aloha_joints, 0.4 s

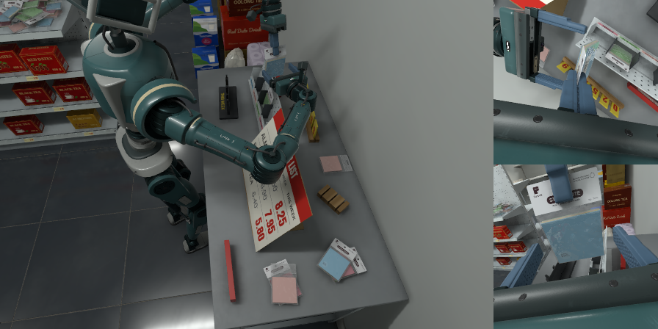R joints 72 61 -79 95 -15 46 -88, 505 -136 316, 17 98 -12, 99 -17 -1, 98. L joints 110 0 -94 55 -56 82 46, 510 -104 374, -6 -37 -93, 15 91 -38, 1. Torso joints 484. Base. Camera -68 -825 993, 30 48 -82, 84 -54 0
[1.925, -0.007, -1.637, 0.952, -0.973, 1.439, 0.807, 0.01, 1.260, 1.061, -1.375, 1.662, -0.257, 0.810, -1.540, 0.89, 0.484, 0.000, 0.000, 0.000]

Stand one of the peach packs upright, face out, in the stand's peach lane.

[1.918, -0.002, -1.635, 0.951, -0.974, 1.450, 0.772, 0.00, 1.282, 1.105, -1.379, 1.649, -0.271, 0.835, -1.490, 0.89, 0.484, 0.000, 0.000, 0.000]
